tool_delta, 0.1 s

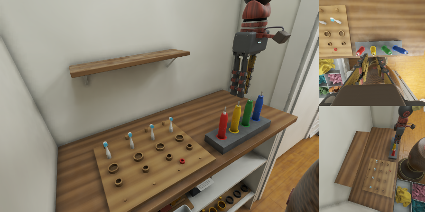R 263 216 488, 0 100 0, 87 0 50, 26. Base. Camera 432, -3 47 88, 100 7 0

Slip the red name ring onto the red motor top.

R488476493499499497500 B500500500
